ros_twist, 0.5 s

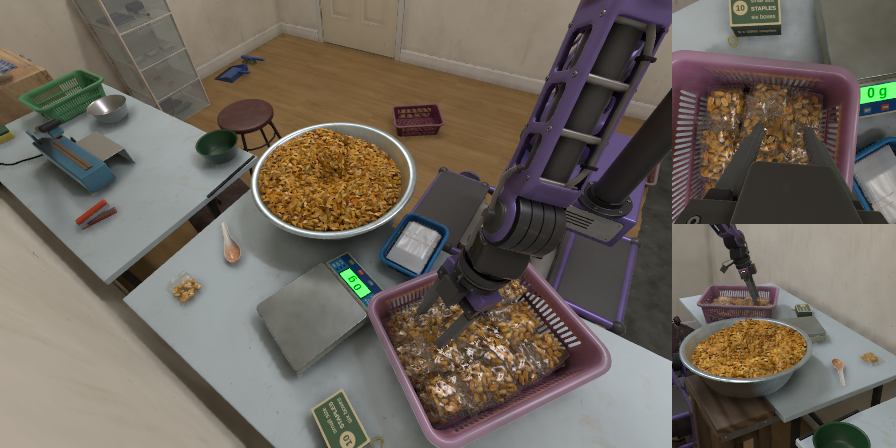R 70 517 820, 16 27 -95, 84 -54 -1, 48. Camera 55 752 1356, 41 -47 -78, -81 -58 -7

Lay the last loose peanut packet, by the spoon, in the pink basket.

twist: {linear: {x: 0.164, y: 0.064, z: 0.100}, angular: {x: 0.21, y: -0.14, z: -0.04}}
gripper: {position: 0.080}
